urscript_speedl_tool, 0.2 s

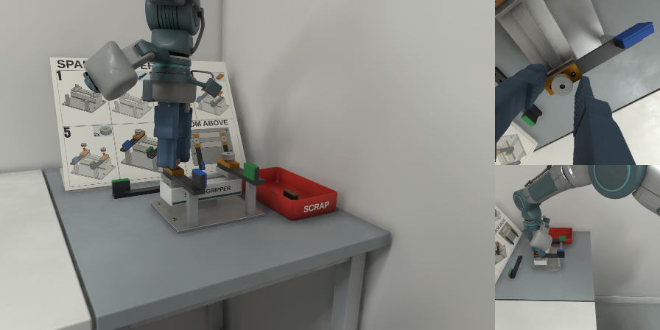R -133 178 667, -4 99 -11, -27 -11 -96, 40. Base. Camera 280, 1 26 96, 100 -3 0

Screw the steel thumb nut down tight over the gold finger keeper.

speedl(in_tool([0.034, -0.009, -0.003, 0.00, 0.26, -2.09]), a=5)
rq_move(143)
set_base([0.000, 0.000, 0.00])
